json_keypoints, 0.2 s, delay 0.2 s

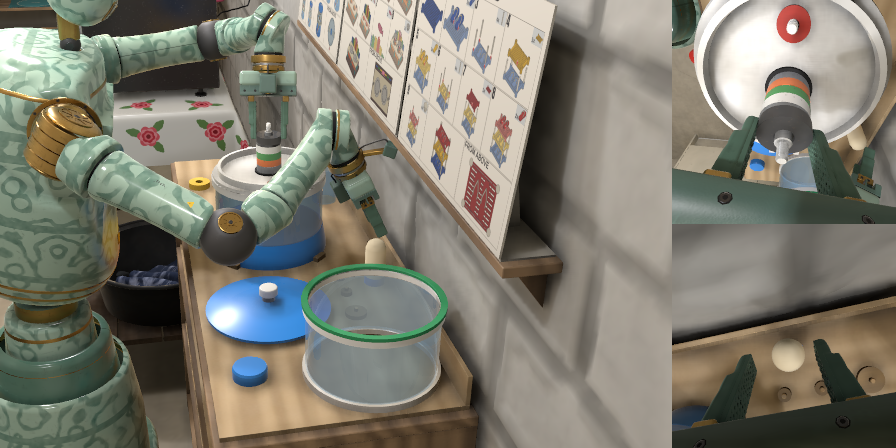R 639 -220 139, 43 1 -90, 0 -100 -1, 56. L 469 -18 256, -6 -33 -94, 98 -18 0, 49. Base. Camera 222 -1633 848, 21 87 -44, 97 -23 2
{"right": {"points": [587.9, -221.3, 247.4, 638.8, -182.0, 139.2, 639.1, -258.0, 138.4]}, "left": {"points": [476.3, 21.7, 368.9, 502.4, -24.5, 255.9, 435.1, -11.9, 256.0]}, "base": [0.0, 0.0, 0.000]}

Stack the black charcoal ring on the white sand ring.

{"right": {"points": [587.8, -221.4, 247.4, 638.8, -182.1, 139.2, 639.0, -258.1, 138.4]}, "left": {"points": [476.1, 21.7, 365.0, 507.1, -25.4, 252.0, 429.9, -11.0, 252.1]}, "base": [0.1, 0.1, 0.000]}
